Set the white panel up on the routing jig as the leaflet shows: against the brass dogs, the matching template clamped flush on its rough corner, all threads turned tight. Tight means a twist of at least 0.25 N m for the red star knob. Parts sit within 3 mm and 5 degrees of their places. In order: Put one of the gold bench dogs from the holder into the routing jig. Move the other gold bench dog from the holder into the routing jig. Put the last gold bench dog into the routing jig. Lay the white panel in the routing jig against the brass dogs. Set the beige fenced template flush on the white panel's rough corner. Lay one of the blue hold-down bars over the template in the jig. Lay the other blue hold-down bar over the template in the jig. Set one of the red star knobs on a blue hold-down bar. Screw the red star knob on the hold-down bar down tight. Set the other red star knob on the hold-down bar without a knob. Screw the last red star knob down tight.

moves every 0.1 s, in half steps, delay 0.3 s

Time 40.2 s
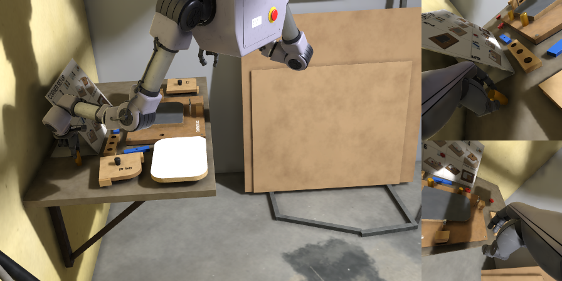C530 R491667712500600500415500553038t515520624i523573626m505574625r489540566l473538559e580646663 L363711605499600500518500402010t515471624i522436626m505456566r488458559l472461553e438647551

L506504498i500499500
hold
Lt500501500i500499500
Li500498500
Lt500504500i500496500
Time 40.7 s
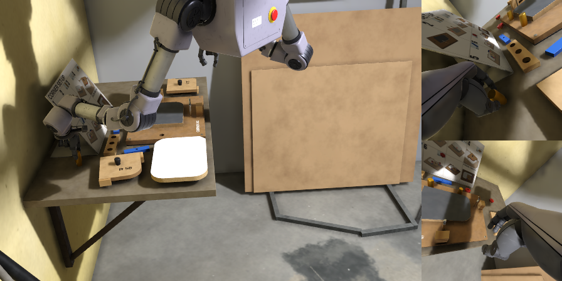C530 R491667712500600500415500553038t515520624i523573626m505574625r489540566l473538559e580646663 L364712605500600500518500402012t515472624i522435626m505456566r488458559l472461553e439648550

Li500496500m500500502r500501502l500501502
Lt500503500i500497500m500500505r500501504l500501504
Lt500502500m500500506r500501505l500501504
Ll500501503
Lm500500503r500500503l500501502
L500498500t501499501i500503500r500500502l500500502
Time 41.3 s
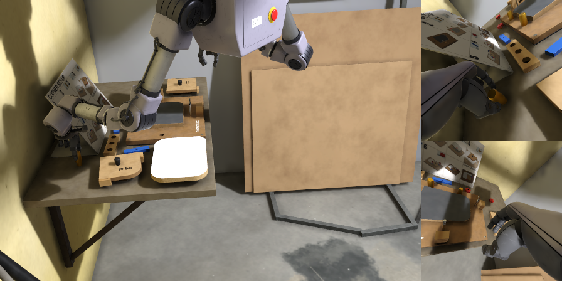C530 R491667712500600500415500553038t515520624i523573626m505574625r489540566l473538559e580646663 L364712605500600500518500402018t515476624i523430626m505456570r489459562l473462556e439648550

Lt500495501i499506500
Lt500491500
Lt500494500i500506500
Lt500494500i499506500
Lt501494498i500507498r500500499l500500499
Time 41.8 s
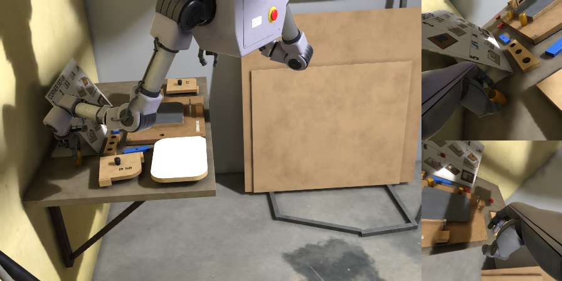C530 R491667712500600500415500553038t515520624i523573626m505574625r489540566l473538559e580646663 L364712605500600500518500402012t515473625i522435626m505456574r489460566l473462560e439648550

Lt501486496i499513495m500500497r500500497l500500497
Lt502483494i499516493
Lt502482494i498517493m500500497r500500497l500500498
Lm500500497r500500497l500500498
Lm500500497l500500498
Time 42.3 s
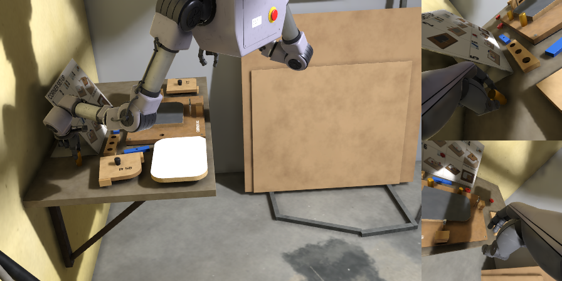C530 R491667712500600500415500553038t515520624i523573626m505574625r489540566l473538559e580646663 L364712605500600500518500402009t514470624i522437625m505456572r489460564l473462557e439648550

Lt505482495m500500497r500500497l500500498
hold
Lt505482494m500500497r500499497l500499498
hold
Lm500500497r500499498l500499498
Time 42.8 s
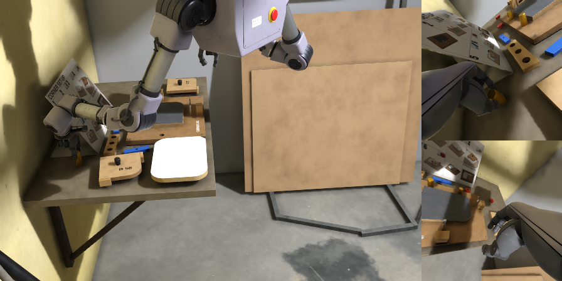C530 R491667712500600500415500553038t515520624i523573626m505574625r489540566l473538559e580646663 L364712605500600500518500402008t513470624i522437625m505456567r489460559l473462554e439648550

L498498501
L498494501
L500488500i499518493m500499499r500499499l500499499
L500484500
L500480500
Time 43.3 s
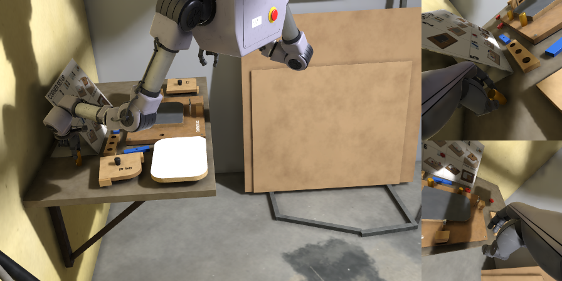C530 R491667712500600500415500553038t515520624i523573626m505574625r489540566l473538559e580646663 L364712605500600500518500402008t513470624i522437625m505456564r488458557l473461552e439648550

L501470504
L505446509
L507424515
L512408521500502500500
L515406529500504500500
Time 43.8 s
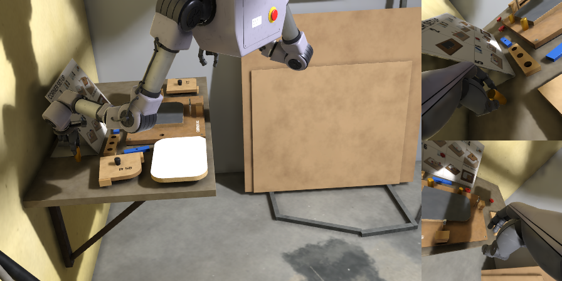C530 R491667712500600500415500553038t515520624i523573626m505574625r489540566l473538559e580646663 L365704606499600500518500402009t513470624i522437625m505455563r488457556l472460551e440648549

L527422548500508497500t506482494
L537450567500510497500
L544480582500510500500
L546504586500510500500
L541536572500510500500
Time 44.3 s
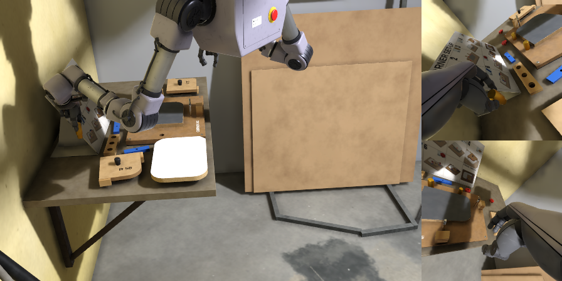C530 R491667712500600500415500553038t515520624i523573626m505574625r489540566l473538559e580646663 L371684616500600500514501401009t515470624i522437625m505455563r488457556l472460551e442649555

L530560555500508500500
L520576535
L512572521500502500500t503482494
L507552509500502500500
L502526503
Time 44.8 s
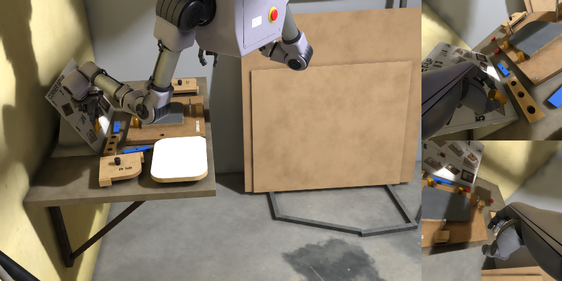C530 R491667712500600500415500553038t515520624i523573626m505574625r489540566l473538559e580646663 L380694633500600500507500400009t515470624i522437625m505455563r488457556l472460551e449649570

L500510500
hold
hold
B499499500
L498500501 B495495500
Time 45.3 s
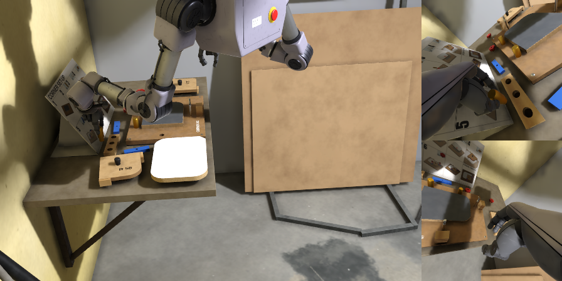C530 R491667712500600500415500553038t515520624i523573626m505574625r489540566l473538559e580646663 L381702634500600500506500400009t515470624i522437625m505455563r488457556l472460551e450649572

B488486500
L504500502 B479476500
B472466499
B465459499
B460453499
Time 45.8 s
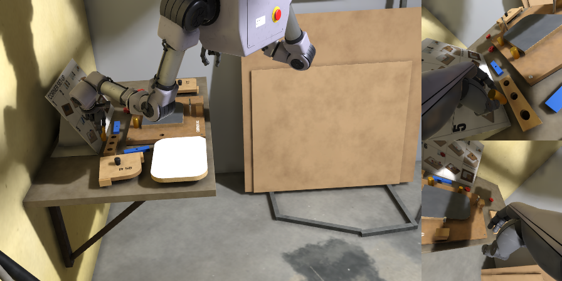C530 R498667714500600500415500553038t515520624i523573626m505574625r489540566l473538559e586646665 L387702636500600500506500400009t515470624i522437625m505455563r488457556l472460551e456649573

B458451499
B458451499
B460454499
B464458499
B470464500
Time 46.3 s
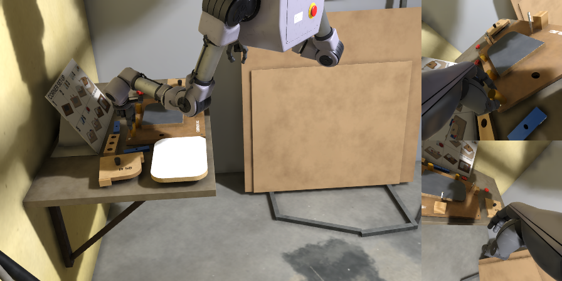C530 R530667721500600500415500553038t515520624i523573626m505574625r489540566l473538559e618646671 L419703643500600500505500400009t515470624i522437625m505455563r488457556l472460551e487649580

B477473500
B486483500
B494493500
hold
hold
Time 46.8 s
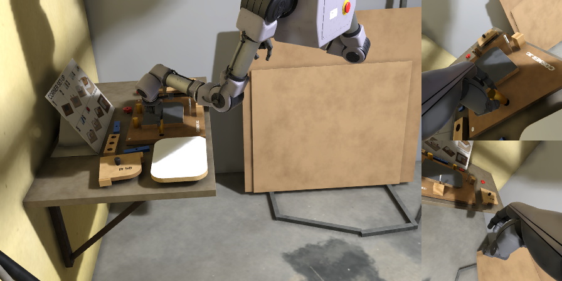C530 R552667726500600500415500553038t515520624i523573626m505574625r489540566l473538559e640646676 L441703648500600500505500400009t515470624i522437625m505455563r488457556l472460551e509649585

hold
hold
hold
hold
hold
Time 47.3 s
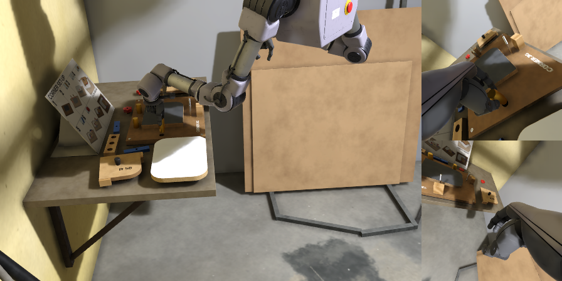C530 R552667726500600500415500553038t515520624i523573626m505574625r489540566l473538559e640646676 L441702648500600500505500400009t515470624i522437625m505455563r488457556l472460551e509649585

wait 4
L499500498
L497504500
L494506499
L494506499
L494506499
L497508500
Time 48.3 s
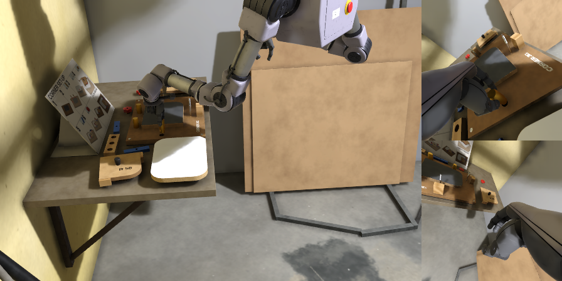C530 R552667726500600500415500553038t515520624i523573626m505574625r489540566l473538559e640646676 L440703648500600500505500400009t515470624i522437625m505455563r488457556l472460551e509649585

L497510500
L500510500
L500508500
L500508500
L500510500
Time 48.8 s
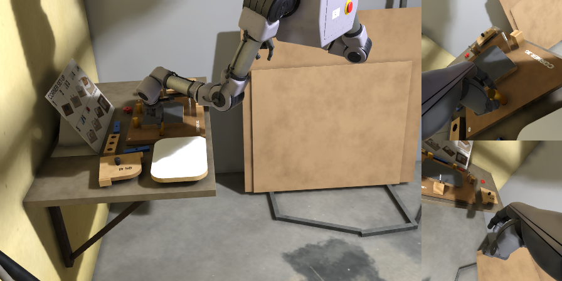C530 R552667726500600500415500553038t515520624i523573626m505574625r489540566l473538559e640646676 L440706648500600500505500400009t515470624i522437625m505455563r488457556l472460551e508649585

L498508501
L500508500
L500508500
L500510500
L500510500
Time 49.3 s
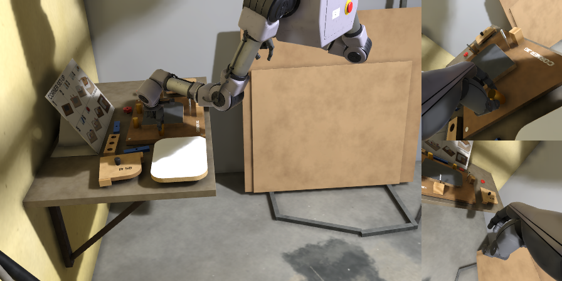C530 R552667726500600500415500553038t515520624i523573626m505574625r489540566l473538559e640646676 L440708648500600500505500400009t515470624i522437625m505455563r488457556l472460551e508649585

L500506500
hold
L500502500
hold
hold
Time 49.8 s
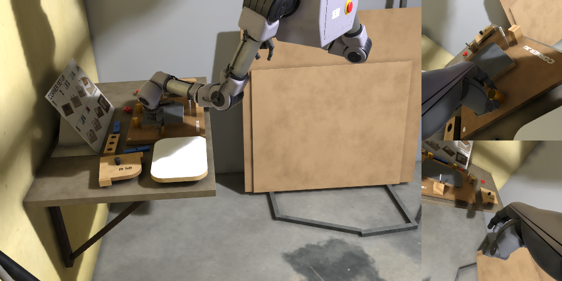C530 R552667726500600500415500553038t515520624i523573626m505574625r489540566l473538559e640646676 L440710648500600500505500400009t515470624i522437625m505455563r488457556l472460551e508648585

L500500500t502490497i499510497
L500496500t500499500i500501500
L500492500t500501500i500499500
L500486500
L498474501i500500499
L500464500t500501500i500499500
L500466500t500504500i500496500
L500474500t501508500i501492500m500501505r500502504l500501504
L500474500t501510500i501489500m500502507r500503506l501502505
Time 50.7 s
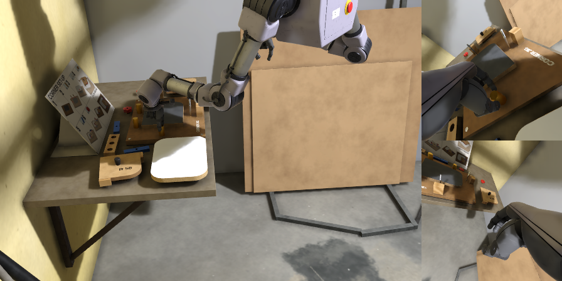C530 R552667726500600500415500553038t515520624i523573626m505574625r489540566l473538559e640646676 L440706648500600500505500400012t514472624i522436625m505455563r488457556l472460551e508649585

L500468500t500511500i501489500m500501507r500502507l501502506
L500472500t500511500i501489500m500500506r500500506l500501504
L500482500r500500504l500500503
hold
L500498500m500500501
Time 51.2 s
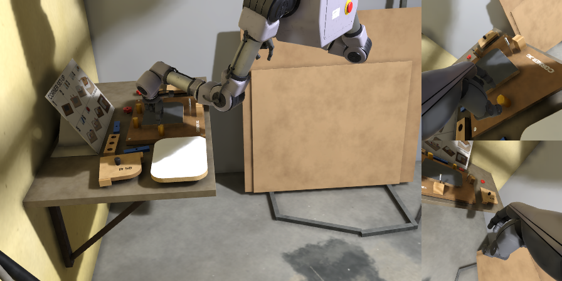C530 R552667726500600500415500553038t515520624i523573626m505574625r489540566l473538559e640646676 L440698648499600500505500400033t515487624i523420625m505457571r489460564l473462558e509649585

hold
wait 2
Lt500502500i500497501m500500504
Lt500509501i501490502m500495523
Lt500516500i502483500m500472544
Lt500517498i502484498m500448542
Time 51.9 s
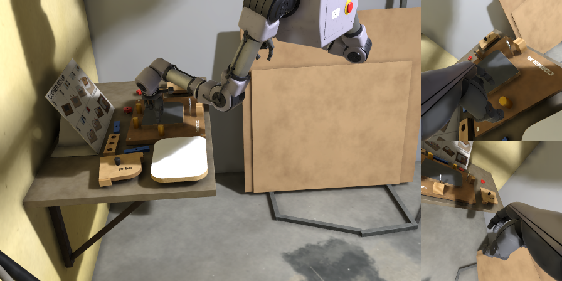C530 R552667726500600500415500553038t515520624i523573626m505574625r489540566l473538559e640646676 L440697648500600500505500400040t515491624i524416626m505457575r489460566l473462559e508649585

Lt500512498i501489497m500446524
Lm500467506
Lm500485500
hold
Rt500499500i500502500m500501500 Lm500497500
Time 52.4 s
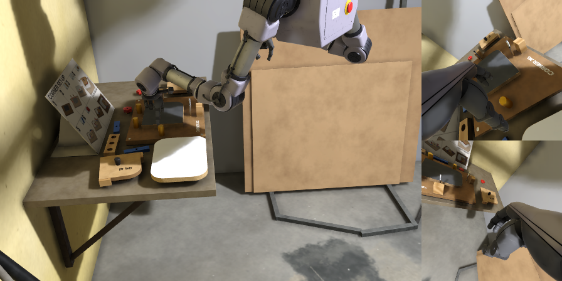C530 R552667726500600500415500553038t515520624i523573626m505574625r489540566l473538559e640646676 L440697648500600500505500400096t515512623i526395624m505399625r489460566l473462559e508649585

R492502499498504497500t500495500i500505500m500505500 L500500500497494500500
R478504497495512494500t500492500i501508500m500508500 L500498503494486499500
R452508494490524487500t500490500i501510500m500510500 L498496504492472499500
R431510490485534481500t500489500i501510500m500510500 L499494506486458498500
R411512483479542476500t500489500i501510500m500511500 L499494506481446495500
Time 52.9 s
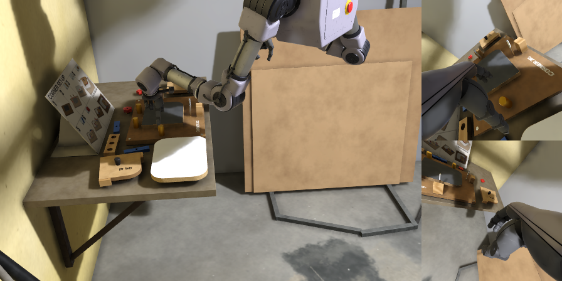C530 R550668725502600498418503557047t515516624i523578626m505578625r489540566l473538559e632650673 L440697648500600498510498401096t515512623i526394624m505394625r489460566l473462559e509649586

R400512482474548472500t500489500i501510500m500511500 L499494508479440493500
R394512481470550475500t500489500i501511500m500511500 L499494508480438490500
R394514481469552476500t500489500i501510500m500510500 L499494508481436489500
R398516483468550482500t500490499i501510499m500510500 L498492507485436487500
R398516483466552486500t501493499m500507500 L499494506485436484500
